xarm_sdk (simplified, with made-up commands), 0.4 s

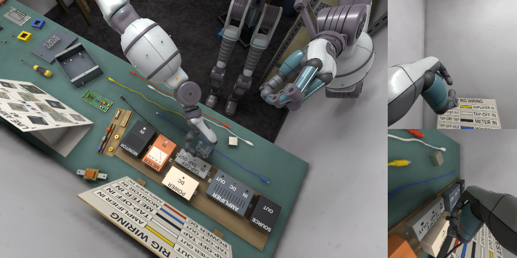R 769 -38 918, 79 -8 -61, 1 99 -12, 0, tips 24 42 134, 27 68 136, 9 55 79. L 688 70 1310, 68 -51 -52, -69 -21 -70, 5, tips 24 -40 133, 27 -77 135, 8 -54 93. Base. Camera 908 -16 1650, -32 -9 -94, -33 94 3
right.set_servo_cartesian([769.1, -38.3, 918.3, -168.7, 51.7, -171.9])
right.set_gripper_position(0)
right.move_thumb(23.6, 41.6, 133.5)
right.move_index(27.4, 67.7, 136.4)
right.move_middle(8.5, 55.2, 78.8)
left.set_servo_cartesian([688.4, 70.0, 1310.3, -126.9, -29.6, -106.5])
left.set_gripper_position(34)
left.move_thumb(24.4, -40.1, 133.4)
left.move_index(26.5, -76.7, 135.0)
left.move_middle(8.4, -54.1, 92.8)
base.move(0.0, 0.0, 0.0)

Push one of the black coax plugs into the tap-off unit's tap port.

right.set_servo_cartesian([766.4, -36.7, 893.6, -169.7, 38.6, -173.8])
right.set_gripper_position(2)
right.move_thumb(25.5, 55.3, 127.2)
right.move_index(30.0, 54.6, 128.3)
right.move_middle(8.5, 55.2, 78.7)
left.set_servo_cartesian([688.3, 70.0, 1310.4, -126.9, -29.7, -106.5])
left.set_gripper_position(37)
left.move_thumb(24.4, -39.4, 133.5)
left.move_index(26.4, -76.7, 134.8)
left.move_middle(9.2, -54.1, 93.1)
